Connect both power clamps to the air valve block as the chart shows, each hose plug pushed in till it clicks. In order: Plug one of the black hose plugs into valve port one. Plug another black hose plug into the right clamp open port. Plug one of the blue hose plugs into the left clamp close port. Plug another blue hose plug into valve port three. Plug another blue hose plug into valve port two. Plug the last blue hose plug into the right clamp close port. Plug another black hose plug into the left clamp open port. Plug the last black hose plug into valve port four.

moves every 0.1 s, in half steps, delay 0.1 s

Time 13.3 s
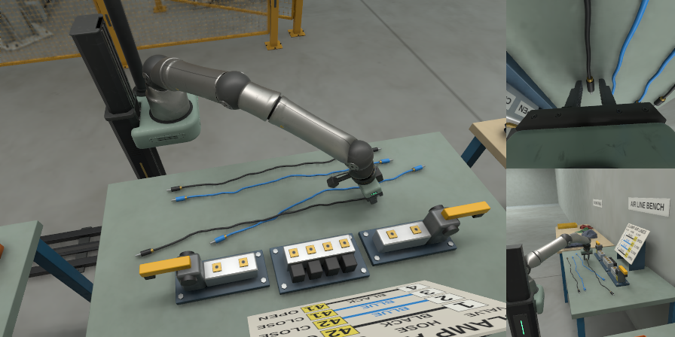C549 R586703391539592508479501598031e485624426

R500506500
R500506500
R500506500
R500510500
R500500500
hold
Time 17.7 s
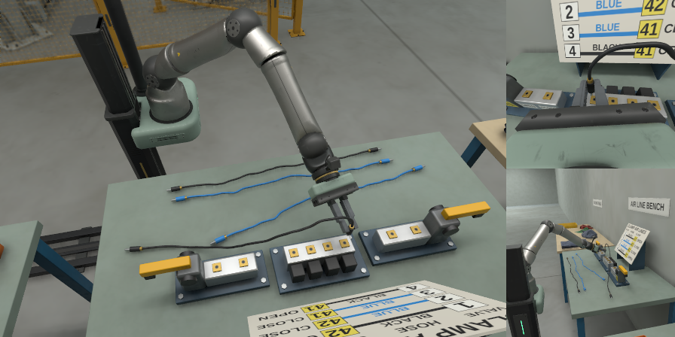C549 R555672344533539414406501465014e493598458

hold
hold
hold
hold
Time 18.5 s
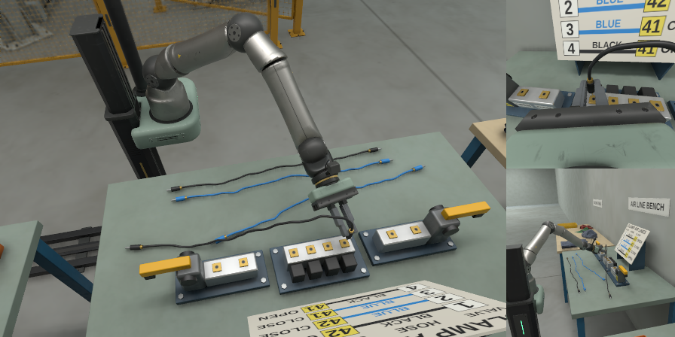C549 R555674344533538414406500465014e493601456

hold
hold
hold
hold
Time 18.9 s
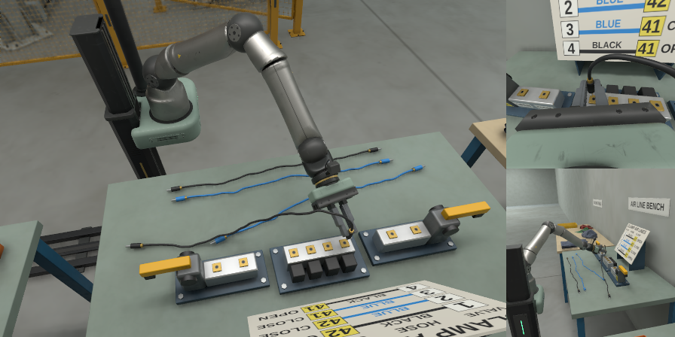C549 R555674344533538414406500465014e493601456

hold
hold
hold
hold
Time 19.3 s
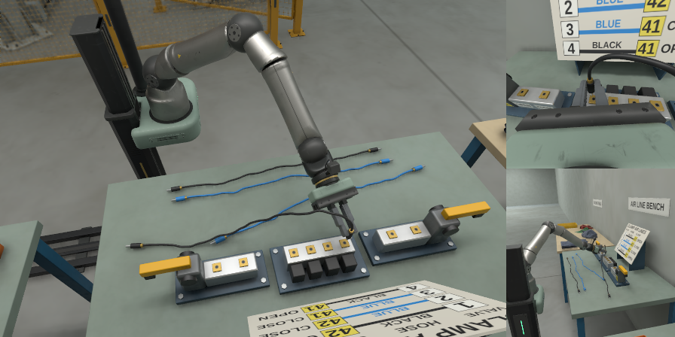C549 R555674344533538414406500465014e493601456

hold
hold
hold
R500504500
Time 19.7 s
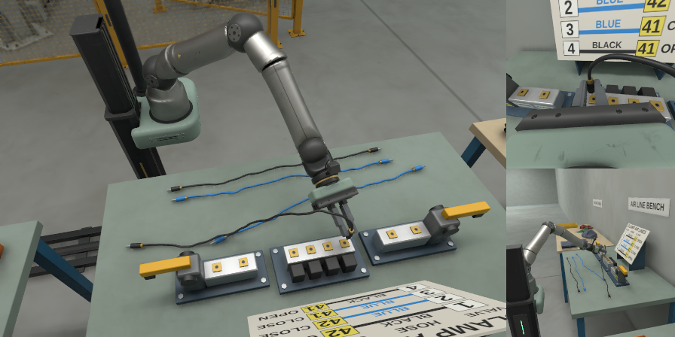C549 R555674344533538414406500465014e493601456

R497512499
R497518499
R497518499
R498518501
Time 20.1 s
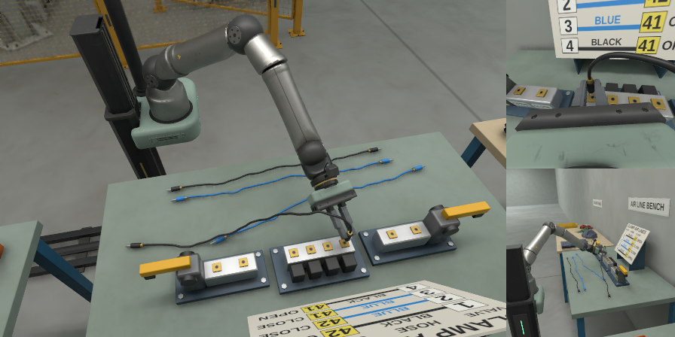C549 R555677344533538414406500465014e493602455

R500518500
R500518500
R500520500
R500524500501500502500
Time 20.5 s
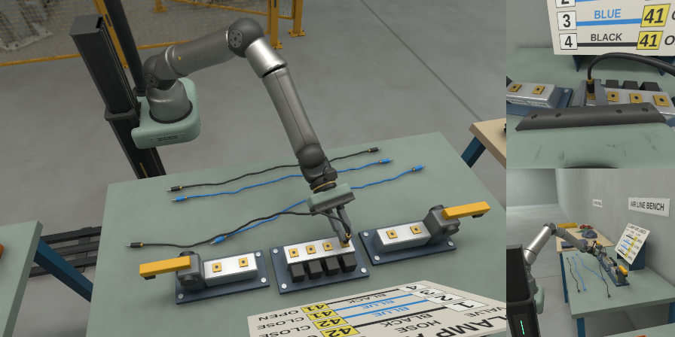C549 R555680344533538413406500465014e494603454

R502528499
R500528500
R502530499
R502530499
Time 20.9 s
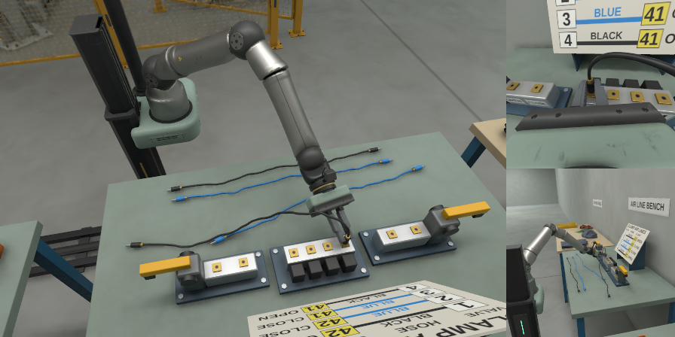C549 R555682344533536412406500465014e495605453

R502532499
R501532497
R500530500
R500532500
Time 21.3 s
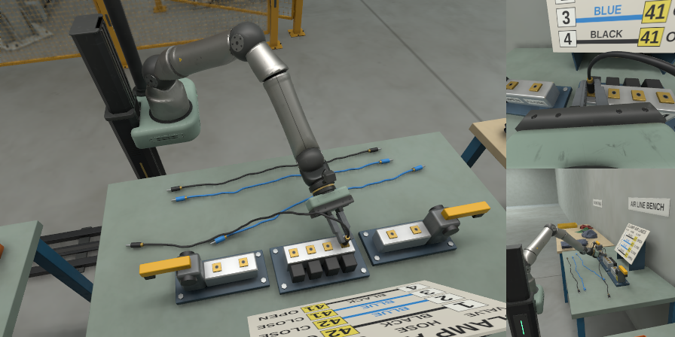C549 R555683344533535412406500465014e495606453

R500534500
R500536500
R500538500
hold
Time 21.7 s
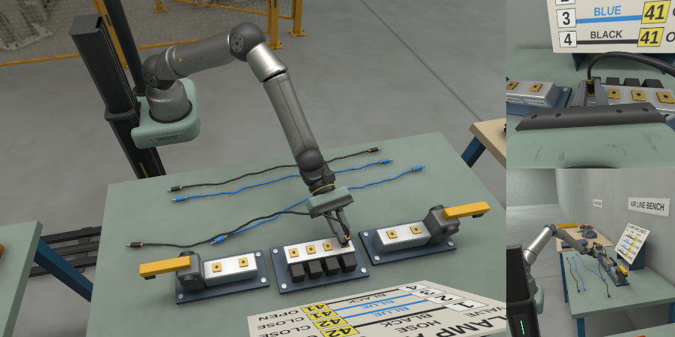C549 R555683344533534412406500465014e495606453

hold
R502530499
R502522499
R500516500
R500512500
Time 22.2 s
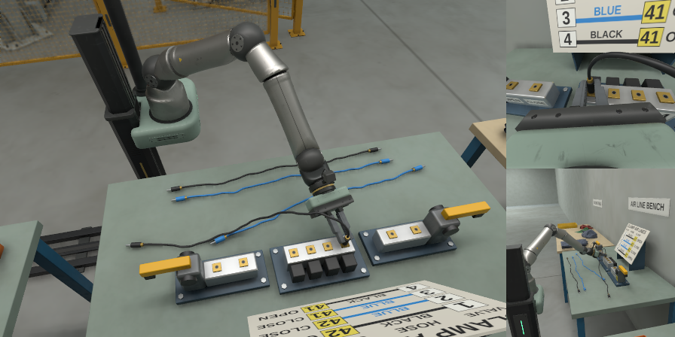C549 R555683344533535412406500465014e495606453

R500510500
R500508500
hold
hold
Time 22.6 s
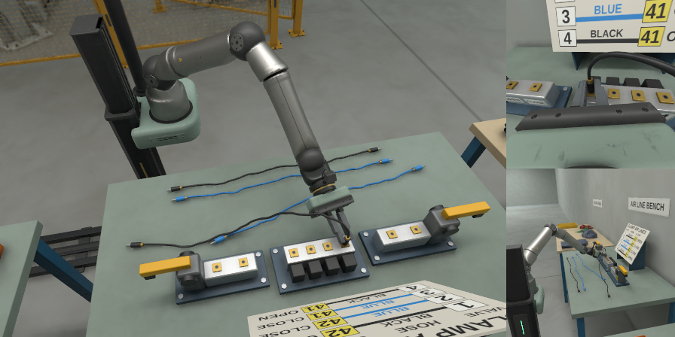C549 R555683344533537413406500465014e495605453

R500500500500500500500
hold
hold
hold
R500500500500500500517
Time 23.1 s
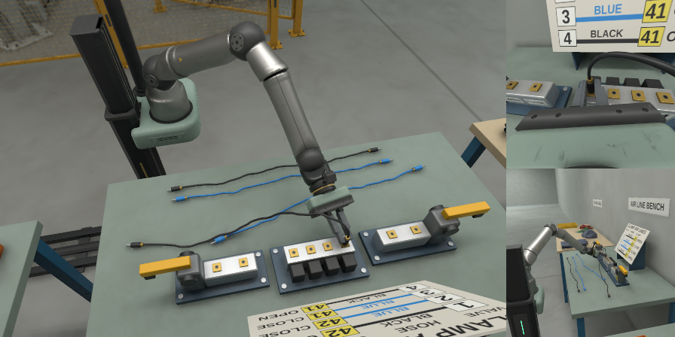C549 R555683344533536413406500465014e495605453

hold
hold
hold
R498498507503500501500
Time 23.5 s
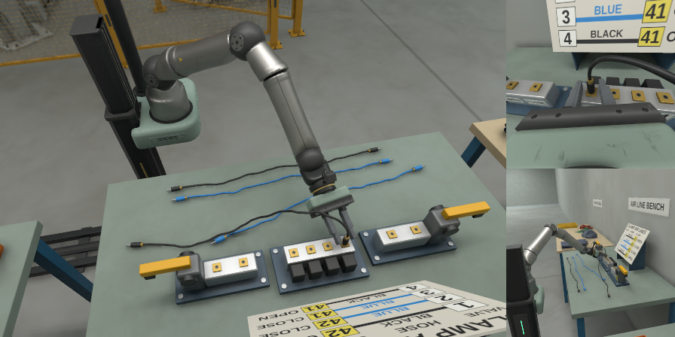C549 R555683344533536413406500465031e495605453

R489492525
R478478543503496503500
R464460558508490506500
R454450557512482511500
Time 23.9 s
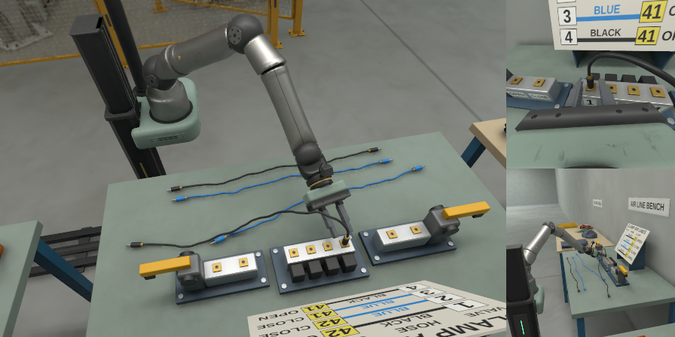C549 R552680349533538414407499464031e492599456

R448456547519472519500
R445466531523466526500
R440472524527466529500e397432469
R431474521525468532500
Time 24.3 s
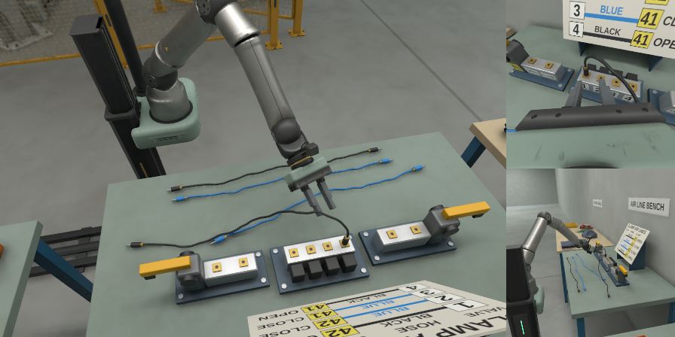C549 R541671359543554427416493446031e475579456

R419476516524470534500
R406482514521474539500e471472528
R392486506518476542500e499484540
R384488505516478543500e513492538
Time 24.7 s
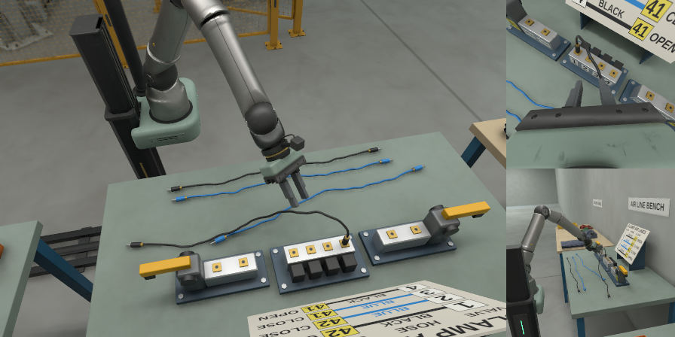C549 R523666363539576448433484427031e460570457

R373496498515482546500e523502530
R370504495513482546500e534514520
R368510491513482546500e546524512
R370512490514482544500e546530499
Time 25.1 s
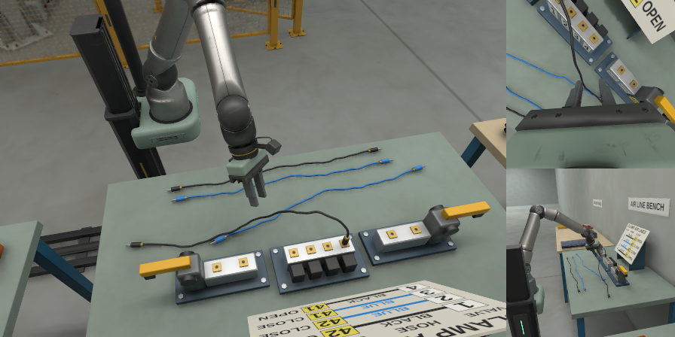C549 R496665363518591462453474416031e464569463

R372518488514480544500e550540486
R370522484518478542500e554548472
R372526483521478539500e549556456
R374530483523478537500e539560445
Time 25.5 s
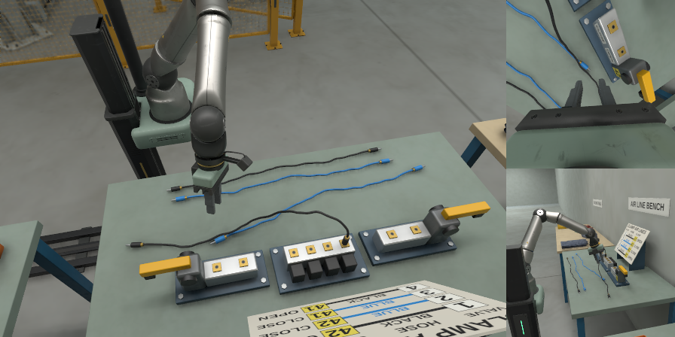C549 R468668361493596473476472407031e474577460

R377536484526478534500e531564435
R383540484528478529500e515560425
R385546483527480523500e504562423
R392550485522486516500e494558426
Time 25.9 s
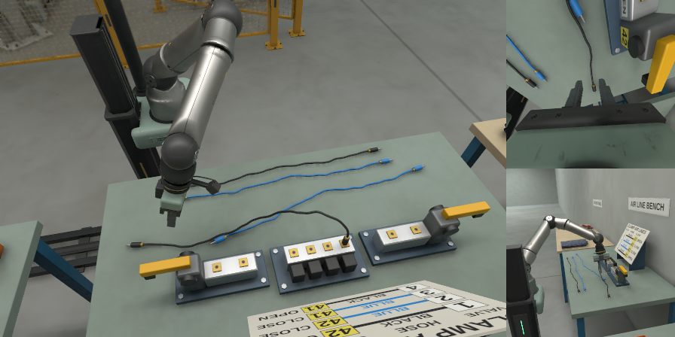C549 R440676358472595490498488401031e480590446

R407554487516490510500e482544434
R429552488508494504500
R454544494503498501500
R476532497
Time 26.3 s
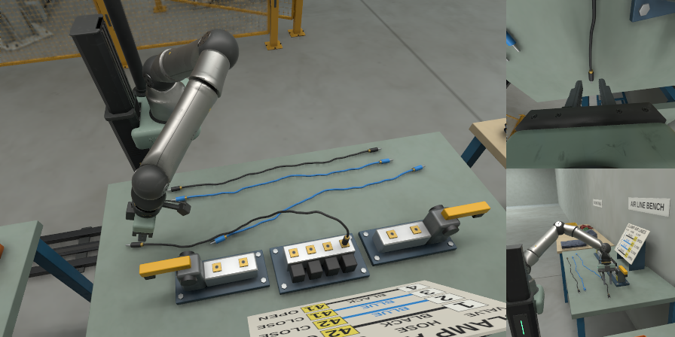C549 R419688355465594499507501400031e477600431

R491516499
hold
hold
hold
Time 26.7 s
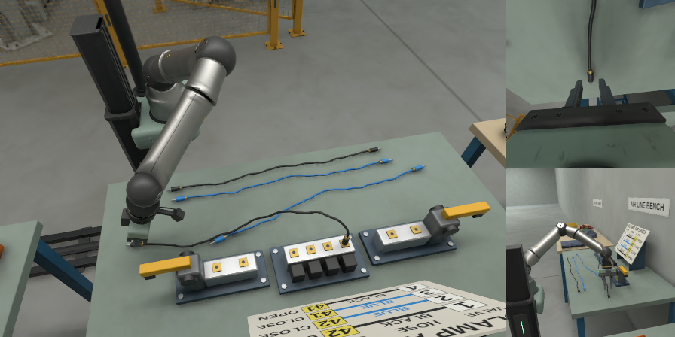C549 R416692354465594499507501400031e476602429

hold
hold
R503500501
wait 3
R494510500500506500500
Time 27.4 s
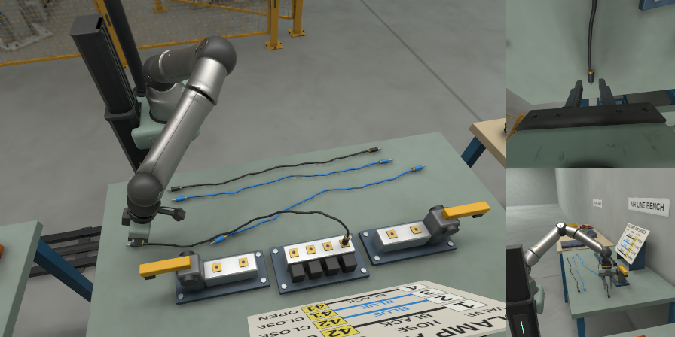C549 R417692354465594499507501400031e476602429

R487520500498510501500
R485528499498508501500
R487532500
R487532500
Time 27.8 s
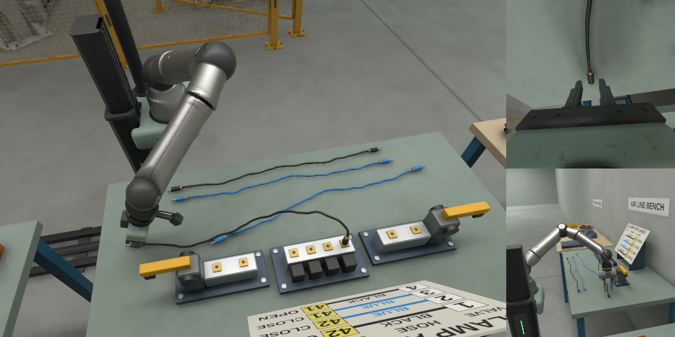C549 R414696354464593500502501400031e476605427

R487528500
R492522501499500498500
R496516499
R496508499
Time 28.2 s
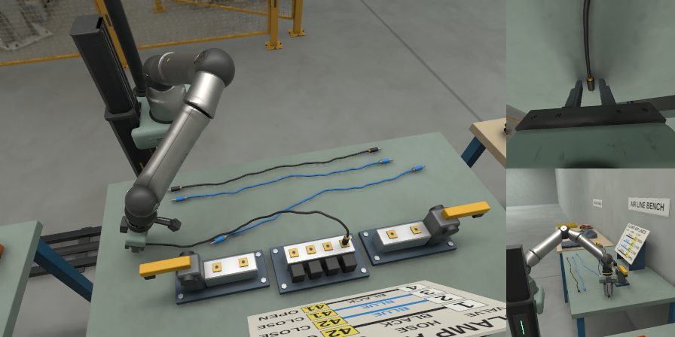C549 R412702354465594500501500400031e474607424

hold
hold
hold
R500500500500500500469
hold
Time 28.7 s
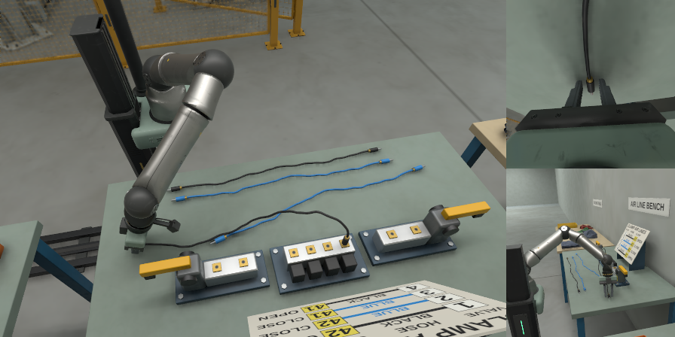C549 R411703354465594500501500400031e474608423

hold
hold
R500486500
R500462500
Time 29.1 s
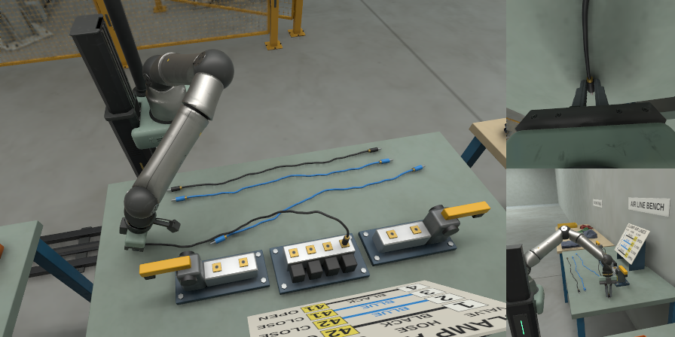C549 R411703354465594500501500400013e474608423

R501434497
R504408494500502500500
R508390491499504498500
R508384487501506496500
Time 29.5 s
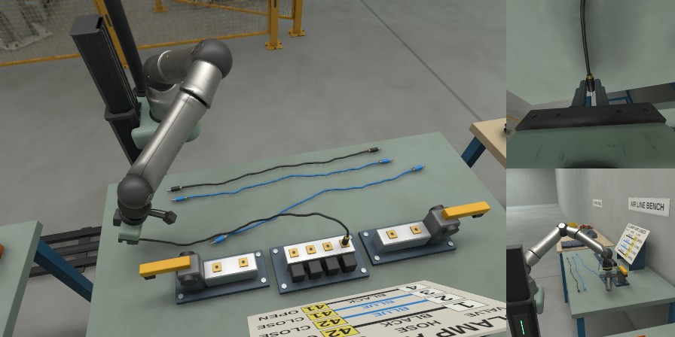C549 R412689354465594500501500400015e473601427

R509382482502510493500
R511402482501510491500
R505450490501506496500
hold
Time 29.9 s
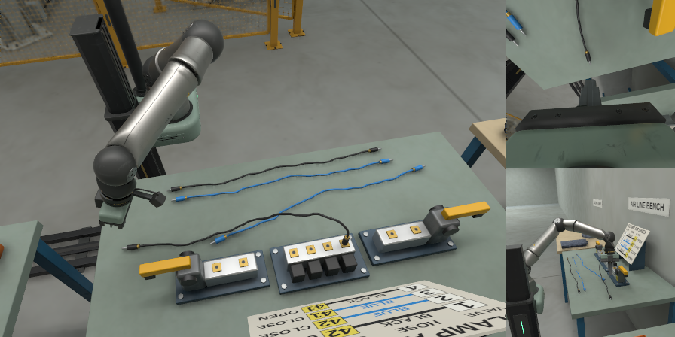C549 R414665350470595502495500400000e468592431

hold
R502520506499492498531
R504542511499486496500
R507566515500482500500
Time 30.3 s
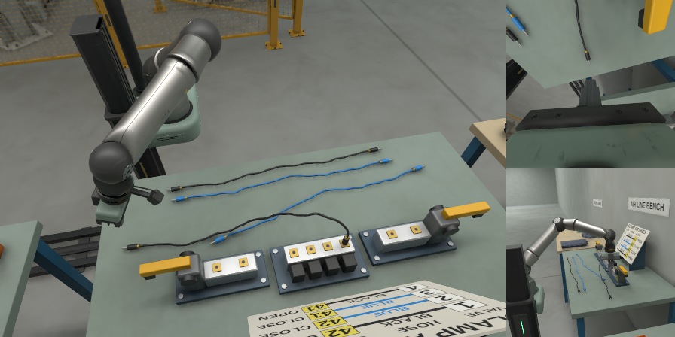C549 R414665350471596501496500400009e468592431

R504586513499478509500
R499590511499480511500
R496582508499484509500
R492562503499490504500
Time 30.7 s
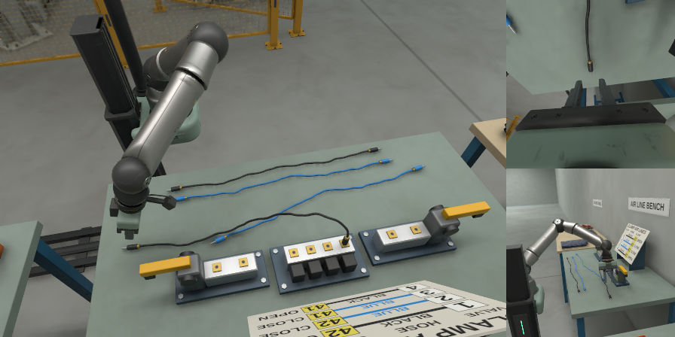C549 R415682353467594497511500401031e472595431

R494540500
R494520500
R498506501
hold
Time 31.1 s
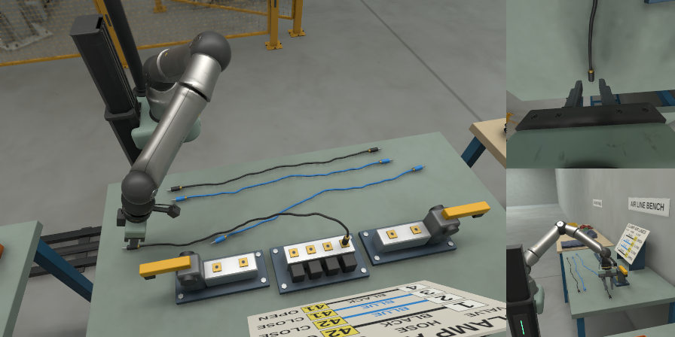C549 R413692353465594495515500401031e473599429

hold
R497510497498504501500
R492522496498510501500
R488530496500508500500
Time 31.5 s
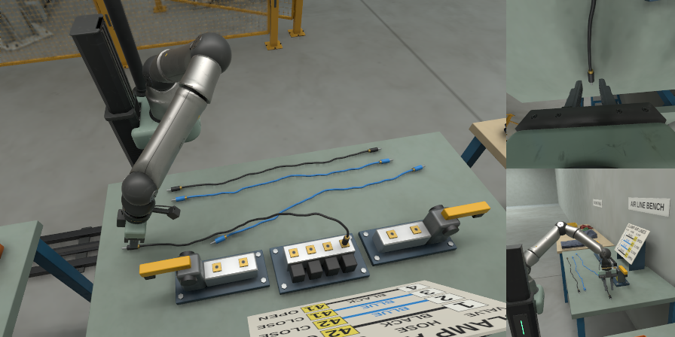C549 R413694353465594495513500401031e473600428

R487532498500504500500
R489530497
R489526499
R491520499
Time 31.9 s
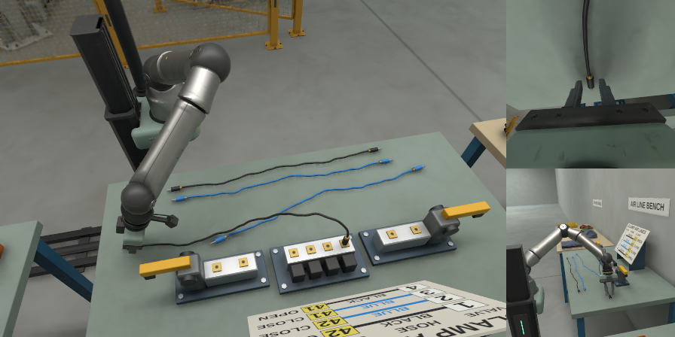C549 R410701353465594496510500400031e472604424

R494516500
hold
hold
hold
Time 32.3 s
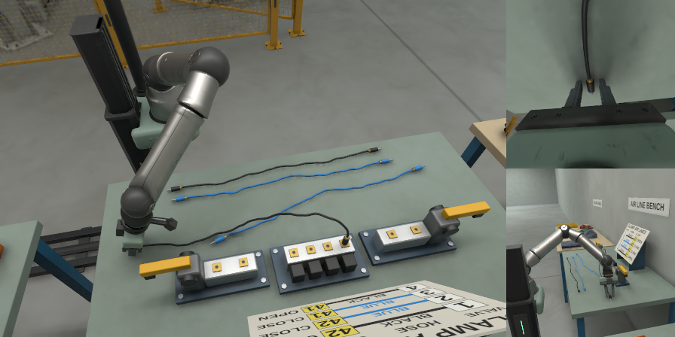C549 R409703353465594496510500400031e472605423

R500500500500500500469
hold
hold
hold
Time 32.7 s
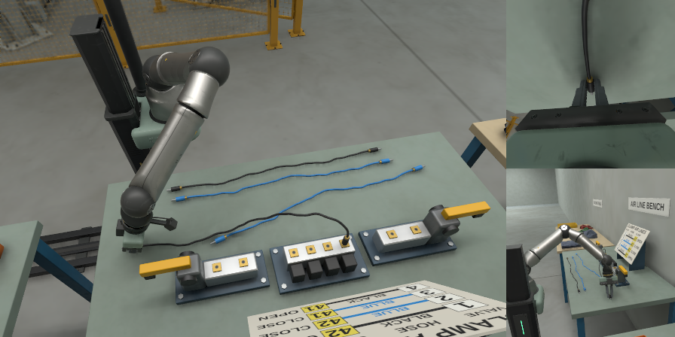C549 R409703353465594496510500400014e472605423

R500486500
R502462499
R501432497
R502406493
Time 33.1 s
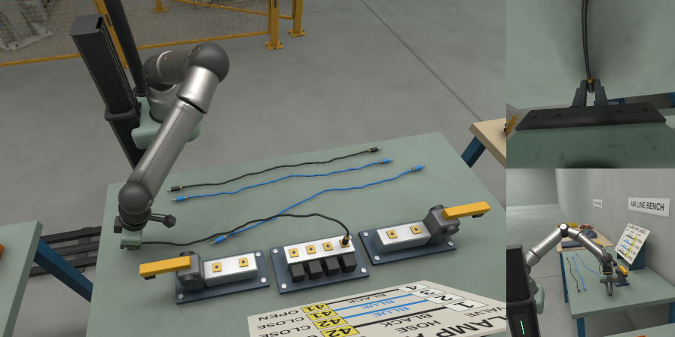C549 R409697352465594496510499400014e472603424

R505390490501504497500
R508382487501508496500e494472519
R511380482502512493500e494486508
R518380477503514489500e478482499
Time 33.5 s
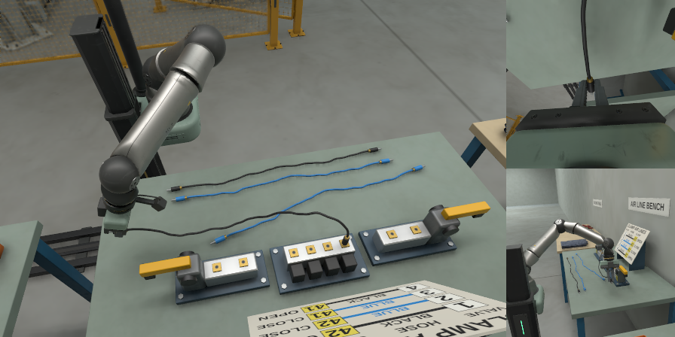C549 R411672350467594497506499400014e470595430

R518382473501520483500e460478488
R520382470499528479500
R524388465498532473500
R529392461494536470500
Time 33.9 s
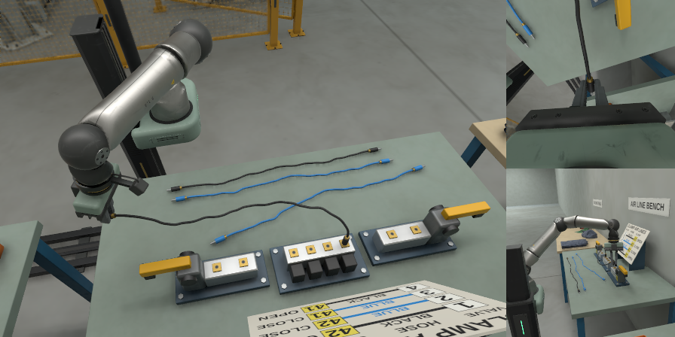C549 R415646344480598502488500401014e462591427

R533398460492540469500
R535408459489540468500
R537418458487540466500
R539426458485540467500
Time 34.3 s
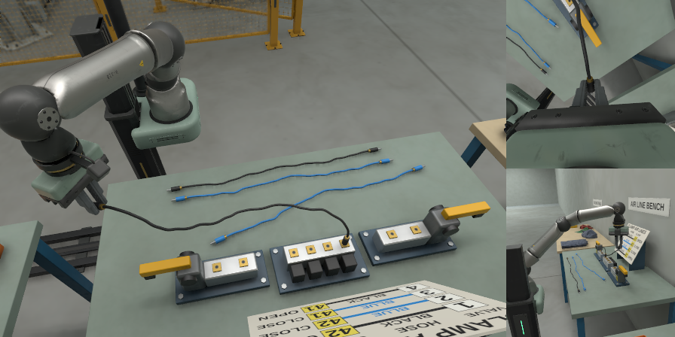C549 R423624335503600498459499409014e447589421

R542434456484540470500
R543444458480540471500
R544454462476538472500
R545462464475540475500
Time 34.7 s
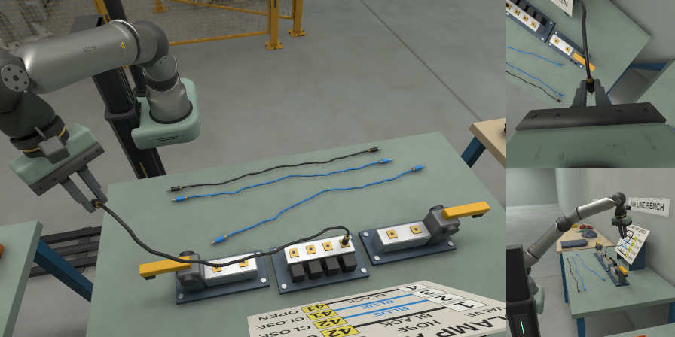C549 R432610326522596480434500425014e439587419

R546472466474540479500
R544480468473540482500
R544490473471540482500
R543498477470540485500
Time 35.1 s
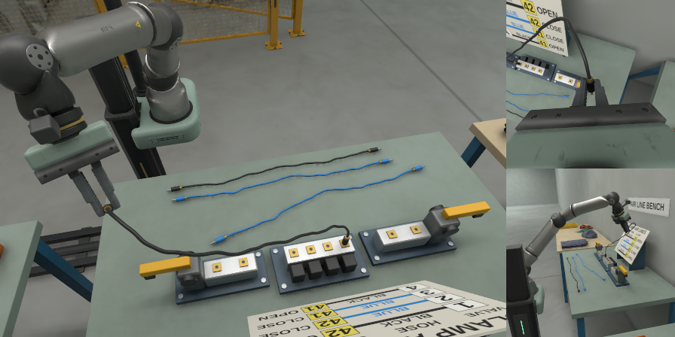C549 R442604319527585455414500449014e447582428

R542508482468540487500
R542516486469540489500
R541524491468540492500e571500567
R540534495465538495500
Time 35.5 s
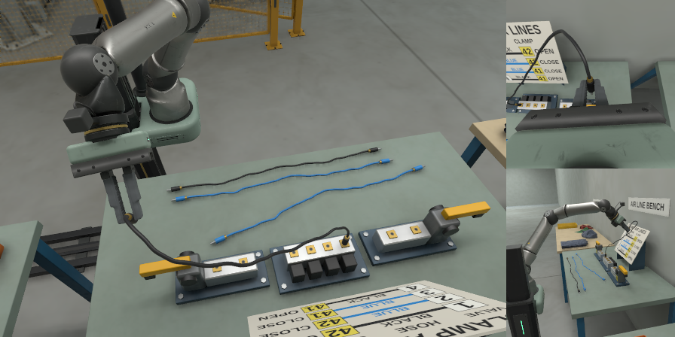C549 R451606315517569430403500477014e462578442

R544548500463536497500
R549566507462532500500
R546576512468524500500e568538547
R535578518479514501500e542526530
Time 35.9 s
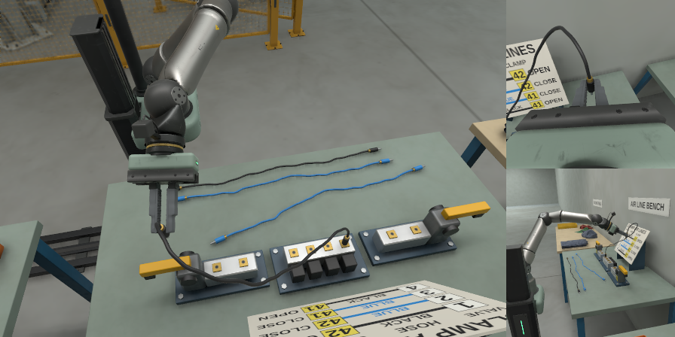C549 R461618316499547412400500502014e478583455

R527578518488506502500e534528520
R525586523494502502500e564568517
R528604529496502501500
R527614531
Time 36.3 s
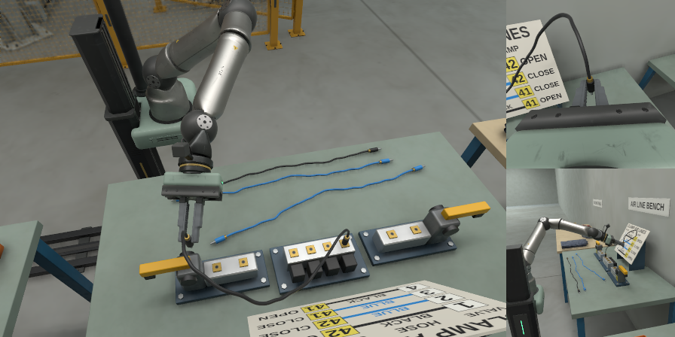C549 R467637321494539408400500507014e489593461

R519616532
R514614525
R511608520
R505590515
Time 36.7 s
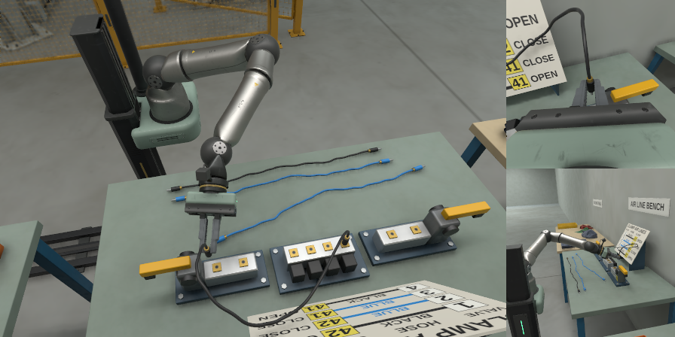C549 R471662327493538408400500507014e505620465

R501566510
R501540504
R501516502
hold
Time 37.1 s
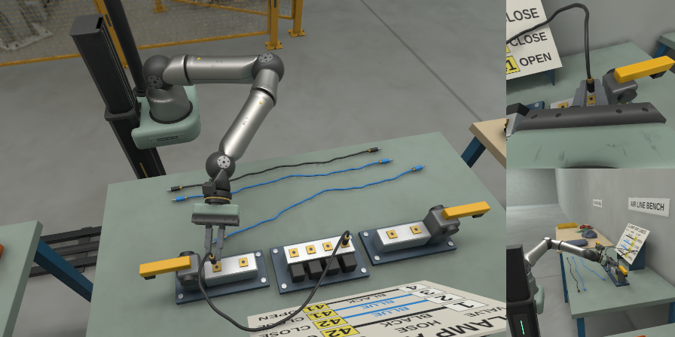C549 R472675329493538408400500507014e509635466

hold
hold
R500504500
R502510499
R504514499
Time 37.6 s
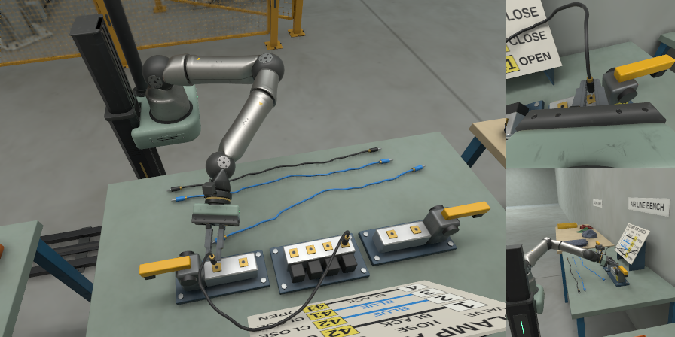C549 R472675329493539408400500507014e509636466

R504514499
R502516499
R502516499
R502518499
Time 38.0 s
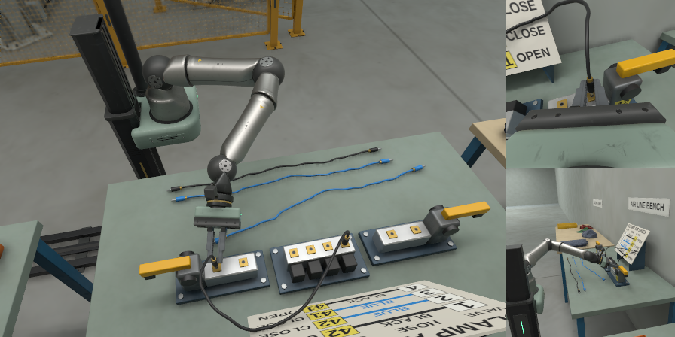C549 R472679329493539408400500507014e510639466

R500520500
R500522500
R502524499
R501520497
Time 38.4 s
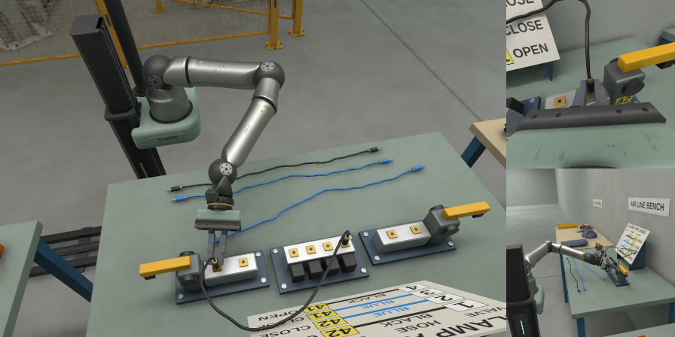C549 R472682329493538408400500507014e510643466

R501522497
R501524497
R501526497
R501526497
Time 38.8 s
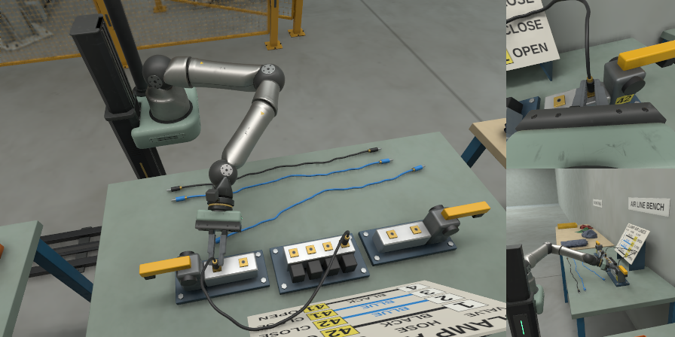C549 R472682329493536407400500507014e510645466

R501522497
R501524497
R501526497
R501528497
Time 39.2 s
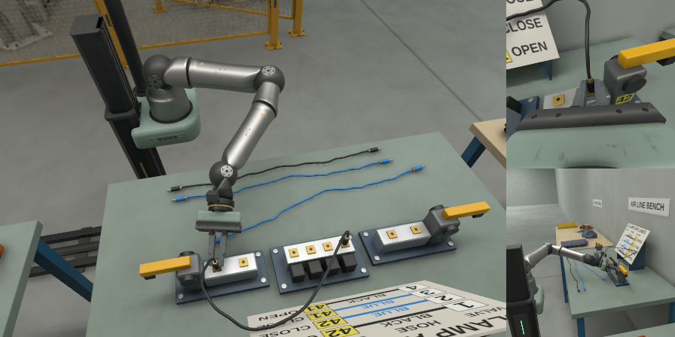C549 R472683329493536407400500507014e510647466

hold
R501530497
hold
hold
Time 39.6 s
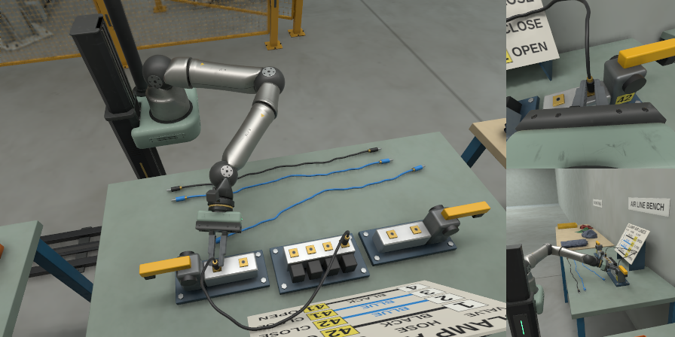C549 R472683329493535407400500507014e510648466

R501522497
R501514497
R501508497
R501504497
